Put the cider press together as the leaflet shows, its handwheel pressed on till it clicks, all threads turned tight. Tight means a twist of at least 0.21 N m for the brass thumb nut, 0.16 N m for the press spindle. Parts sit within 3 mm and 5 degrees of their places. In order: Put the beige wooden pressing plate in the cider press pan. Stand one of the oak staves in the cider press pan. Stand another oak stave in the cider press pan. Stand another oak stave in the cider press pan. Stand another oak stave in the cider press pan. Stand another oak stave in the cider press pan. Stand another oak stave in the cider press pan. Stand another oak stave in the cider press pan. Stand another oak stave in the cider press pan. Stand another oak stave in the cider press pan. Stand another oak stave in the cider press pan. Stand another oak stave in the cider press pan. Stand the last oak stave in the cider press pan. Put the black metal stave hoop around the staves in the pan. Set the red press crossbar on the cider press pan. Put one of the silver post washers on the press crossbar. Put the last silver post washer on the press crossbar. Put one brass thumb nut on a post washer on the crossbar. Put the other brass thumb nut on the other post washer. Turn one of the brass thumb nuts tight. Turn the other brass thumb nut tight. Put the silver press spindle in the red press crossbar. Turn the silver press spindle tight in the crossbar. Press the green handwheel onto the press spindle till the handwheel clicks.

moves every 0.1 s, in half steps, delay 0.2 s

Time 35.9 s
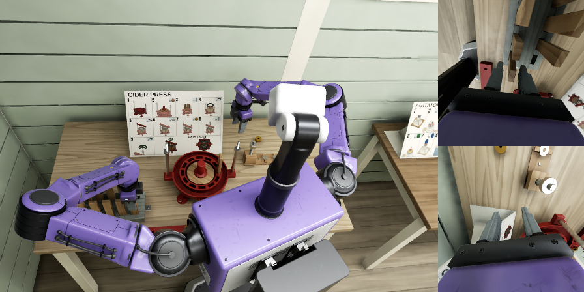C551 R541761486500600500544500410046e604671441 L442771391500600500488500599034e415668327

hold
L500500500500498500466
L500500500
hold
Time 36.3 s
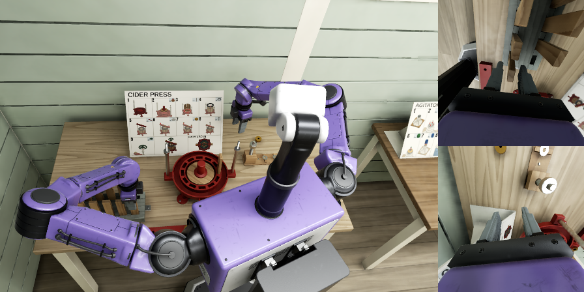C551 R541761486500600500544500410046e604671441 L442771391500600500488500599033e415668328

hold
L500486500
L500462500
L507432505500506500500e502478476
L521406514500514500500e507468480
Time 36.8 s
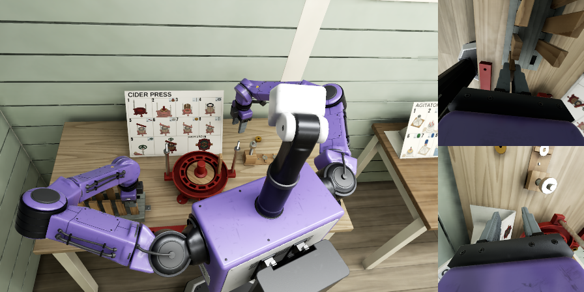C551 R541761486500600500544500410046e604671441 L442771391500600500487500599011e415668327

L544398530500524500500e514460509
L570406550500530500500e524452543
L591420566499536501500e534448575
L604436575500538500500e544456595
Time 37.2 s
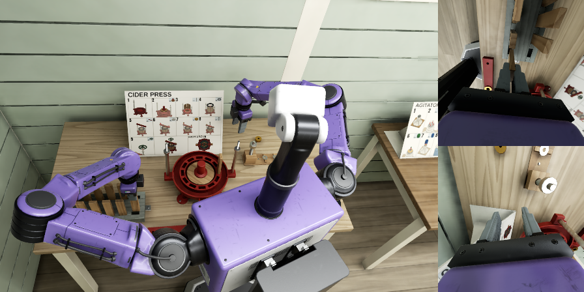C551 R541760486500600500544500410046e604671441 L444758393500600500493500600011e416663324

L610446578500538500500e549464601
L614454580500538497500e555472601
L614456580500538497500e559480600
L615458581501538499500e565486598
